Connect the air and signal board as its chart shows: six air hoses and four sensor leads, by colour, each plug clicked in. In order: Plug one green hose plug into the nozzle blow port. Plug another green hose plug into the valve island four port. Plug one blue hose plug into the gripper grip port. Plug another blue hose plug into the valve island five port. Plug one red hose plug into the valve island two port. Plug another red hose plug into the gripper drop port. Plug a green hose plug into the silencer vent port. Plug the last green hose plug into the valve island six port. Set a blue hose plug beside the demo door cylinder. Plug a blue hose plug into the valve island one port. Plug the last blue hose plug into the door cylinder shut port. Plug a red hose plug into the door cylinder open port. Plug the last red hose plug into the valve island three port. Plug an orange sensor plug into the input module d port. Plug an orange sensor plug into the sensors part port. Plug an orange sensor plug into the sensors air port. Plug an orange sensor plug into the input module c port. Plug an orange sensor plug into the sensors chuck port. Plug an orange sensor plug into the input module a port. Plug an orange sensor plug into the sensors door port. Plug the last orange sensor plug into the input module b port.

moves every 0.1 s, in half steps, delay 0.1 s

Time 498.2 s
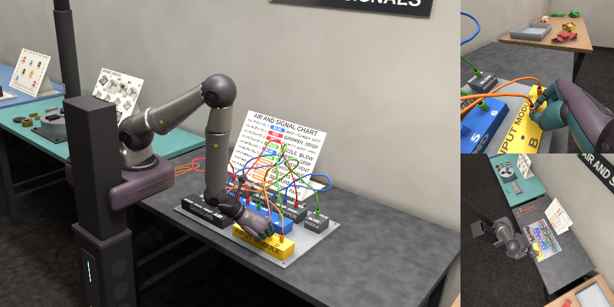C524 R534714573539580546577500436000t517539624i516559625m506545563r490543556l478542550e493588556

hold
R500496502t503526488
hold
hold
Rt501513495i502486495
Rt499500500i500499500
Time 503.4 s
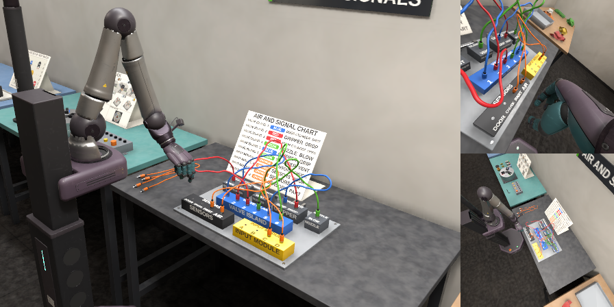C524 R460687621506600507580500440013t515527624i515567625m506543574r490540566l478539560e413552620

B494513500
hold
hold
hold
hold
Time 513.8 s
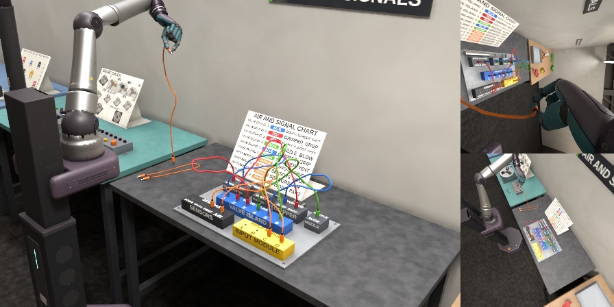C524 R442583692487577437598500480000t505544620i525554624m507545562r490543556l478542551e377559653

R550496523500478498500t512511497i494487495
R554498524500478500500t511504500i492493497
R555498526500478500500t511503501i493493498
R557500526502478500500i498490496
R557502526502478500500t507510497
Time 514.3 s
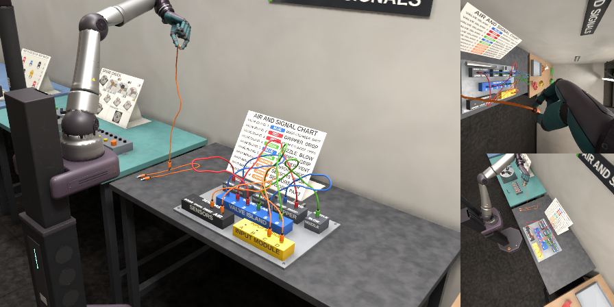C524 R453582697497576435600500496000t507538623i517559626m507545562r490543556l478542551e382561655

R555504526502478500500t502513496
R556510524500478500500t500515495i501488496e537510506
R554522524500478500500t500515495i501487496e538506500
R552532522502478500500i502486495
R548538521502478500500i503485495
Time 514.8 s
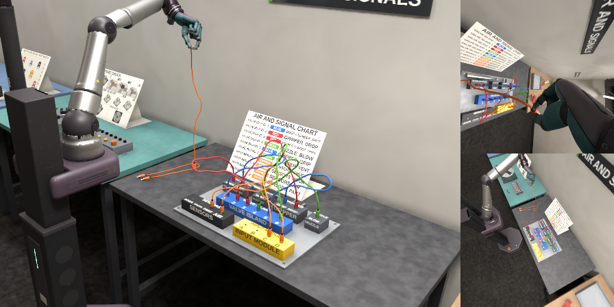C524 R465584703507576436599500512000t508537624i516559626m507545562r490543556l478542551e389564658

R537540517502478500500t503516494i503483493e516494485
R524542509502478500500t504518493i503481493e509486476
R510540502502478500500t505520492i503480492e497478470
R504540497502478498500t506521492i502479491
R499540496500480500500t508519493i500482492
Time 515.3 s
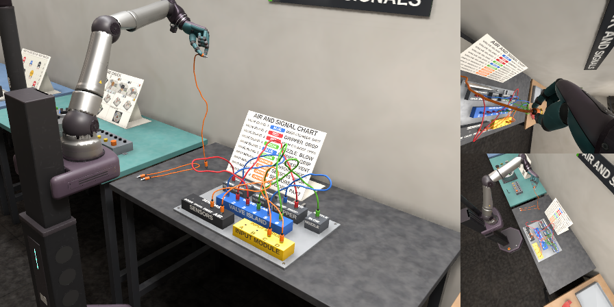C524 R473593707517577438596500527000t503541622i520556625m507545562r490543556l478542551e391562654

R497542496500482500500t515515496i497483492
R499542496500484500500t511500502i496499500
R499542496502486500500t507500501i499501501
R499538496502488500500t507490506i498512507m500498512r500497510l501497509
R499526496i498511506
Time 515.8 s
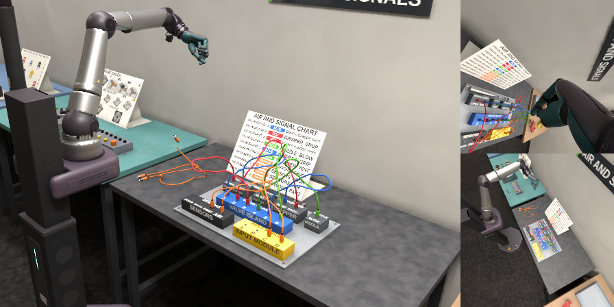C524 R473602707526576441592500540000t508553618i519541619m507545562r490543556l478542551e389558649

Rt507490505i498509504r500498508
Rt508502500i500498499m500500502r500500501l500501500
R499500496t508508497i501492496m500500497r500500497l501500497
Rt507499501i500501501l501500497
Rt506494502i499507503m500500497r500500497l501500497
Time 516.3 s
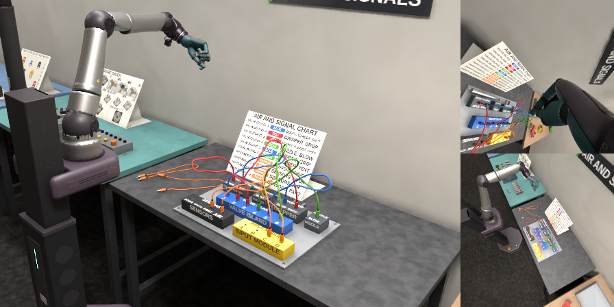C524 R473605707528577442590500543000t509551620i519541622m507544572r490540564l479539558e389557648

Rt504494502m500500497r500500497
Ri500505502m500500497r500501498l500501498
hold
Rt504496502
Rt504495502i501505502m500500501r500500501l500500501
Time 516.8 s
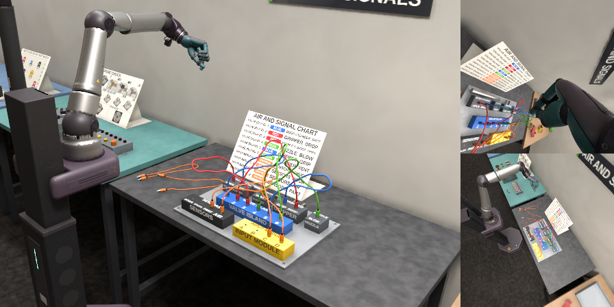C524 R473605707527577442590500543000t509550620i519544623m507544568r490541560l479540554e389557648

Rm500500503r500500502l500500502
Ri501505502m500500503r500500503l500499503
Rt503496502m500500503
hold
hold
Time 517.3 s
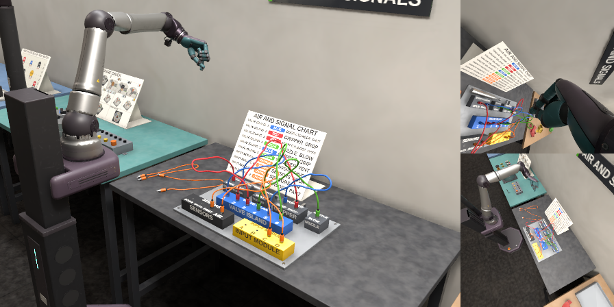C524 R473605707527577442590500543000t509549620i520544624m507544571r490541563l479539557e389557648

Rr500500501
Ri501505502
Rt502496502
hold
Rt502496501m500500501
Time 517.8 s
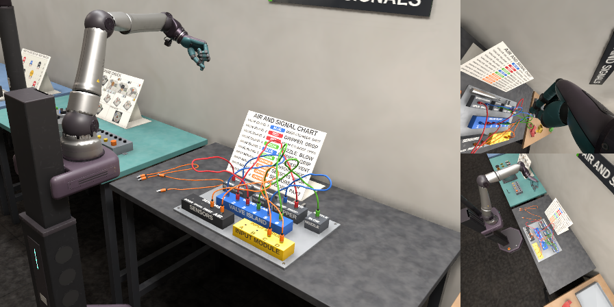C524 R473605707527577442590500543000t509548621i521546624m507544572r490541564l479539558e389557648

hold
Rt502498501i500502501
Rt502499500i501501500m500500499r500500499
Rm500500497r500500498l500501499
Rl500501498
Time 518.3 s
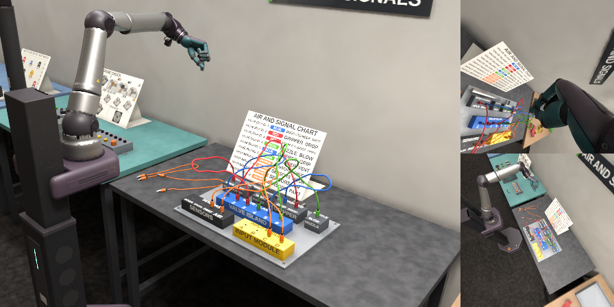C524 R473605707527577442590500543000t509547621i521546624m507544572r490541564l479539558e389557648

Rm500500498r500500498
Ri501502501m500500499
Rt501493502i500506502m500500501r499500500l501500501
Rt501484503i499513504m500500503r500500502l500500502
Rt501480502i498519503m500500505r500500504
Rt502486501i498515501r500499503l500500502
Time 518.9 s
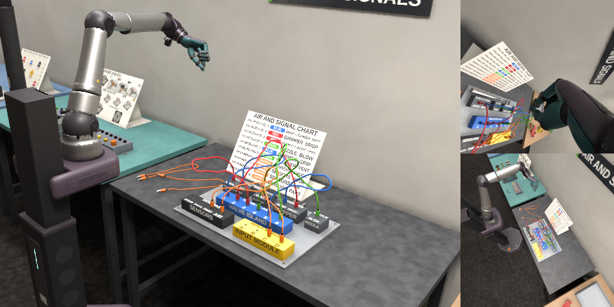C524 R473605707527577442590500543000t510541622i522553626m507544571r490541562l479540557e389557648

Ri498509499r500500502
Ri498504498r500500501
Rt502499501i499501499l500499501
Ri498500499
hold
R501500496t501501500i498500499
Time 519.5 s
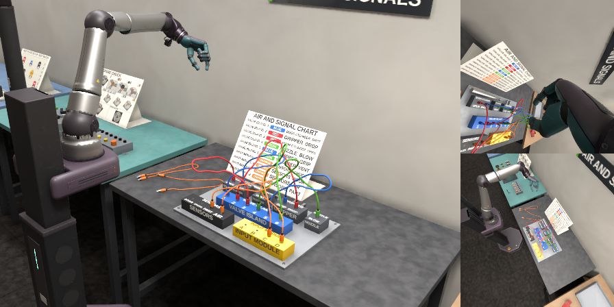C524 R473605707527577442590500543014t514526624i518567626m507544574r490540566l478539559e389557648

R499508496498506502500
R499520494497514507500
R495538493494524511500t501500501i499500500
R494550489492532515500
R490560485491538518500
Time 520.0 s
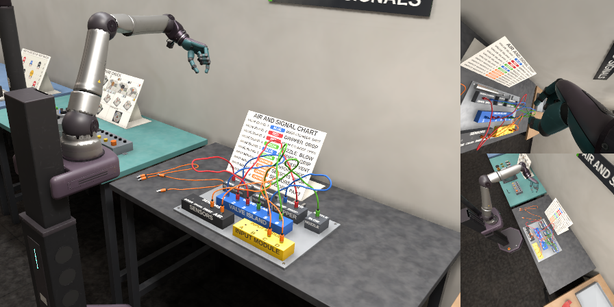C524 R472609707519576438594504534013t514527624i516567625m507544574r490540566l478539559e390559651

R489562483491540520500
R487562484493542519500e547546543
R487558482493542521500
R487556480493542521500
R486554478493542521500
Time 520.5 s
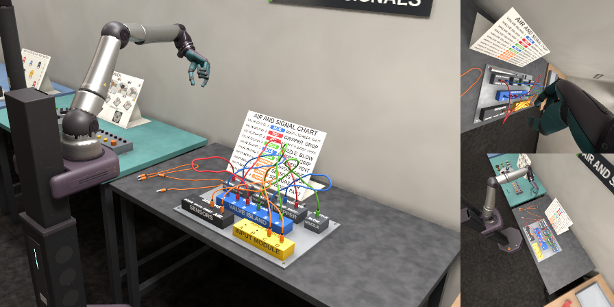C524 R469622704489573433598519505013t515527625i515567625m507544574r490540566l478539559e398568660

R485556478495542519500
R484556476497544519500
R482558476497544519500
R484560474497544519500e554538508
R482564474497544519500e556536497
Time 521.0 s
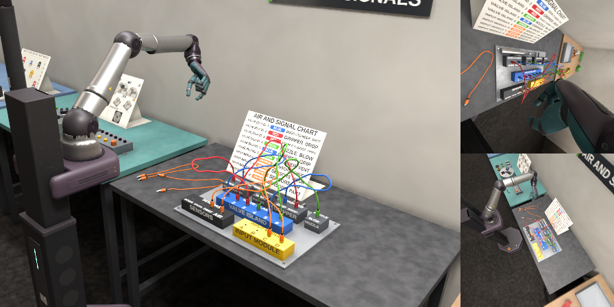C524 R464634700458567439591532474013t515527625i515567625m507544574r490540566l478539559e407577665

R481566470499544518500e561530489
R477568471498546516500e561526478
R475572469500546514500e565520472
R473578468500546512500e566516466
R470584464500546510500e565516460
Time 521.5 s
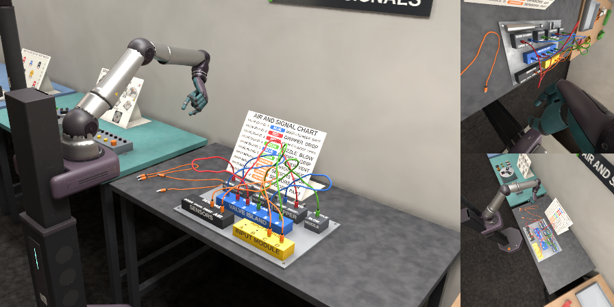C524 R458649695433560456573542446013t515527625i515567625m507544574r490540566l478539559e419582662

R466594461499546506500e568516453
R461600459496546503500e569520447
R457608458493544497500e565522448
R453610455491542491500e558526455
R446604454486538486500e543522465
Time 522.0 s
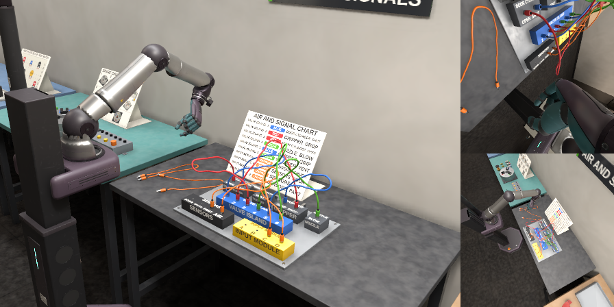C524 R450670688421557479550542424013t515527625i515567625m507544574r490540566l478539559e433585652

R442590452479532481500e533520475
R442574454472526476500e516518498
R445570458466518475500
R450584465464512477500
R457604470465508481500
